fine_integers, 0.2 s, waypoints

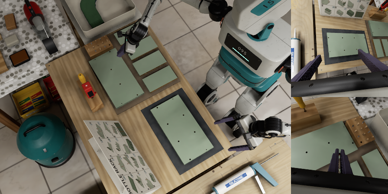R 500 -514 111, 37 -35 -86, -69 -72 0, 6. L 456 212 232, 36 -44 -82, -19 -90 40, 128. Base. Camera 937 314 1628, -22 -32 -92, -75 66 -5
49965,-51358,11127,26510,-10687,7233,621,45583,21152,23186,26317,-1447,5528,12800,0,0,0

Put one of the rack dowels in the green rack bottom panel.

50602,-44620,10732,27480,-9049,7384,10,45567,21146,23189,26313,-1449,5534,12800,-8,-1,0
